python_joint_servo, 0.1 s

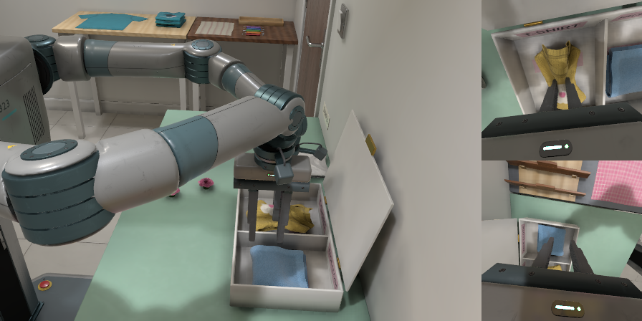R joints 107 34 -102 84 -76 89 -41, 682 -220 181, 0 0 -100, -100 0 0, 41. L joints 92 9 -100 64 96 -82 54, 722 20 37, 0 0 -100, -1 -100 0, 19. Torso joints 600. Base. Camera 639 -818 723, -2 84 -54, 100 4 4
right.servo_j([1.874, 0.589, -1.785, 1.468, -1.324, 1.549, -0.723])
right.gripper.move(0.041)
left.servo_j([1.599, 0.157, -1.742, 1.118, 1.669, -1.432, 0.947])
left.gripper.move(0.019)
torso.move(0.600)
base.move(0.000, 0.000, 0.000)

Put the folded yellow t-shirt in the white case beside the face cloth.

left.servo_j([1.598, 0.158, -1.742, 1.119, 1.668, -1.432, 0.947])
left.gripper.move(0.029)
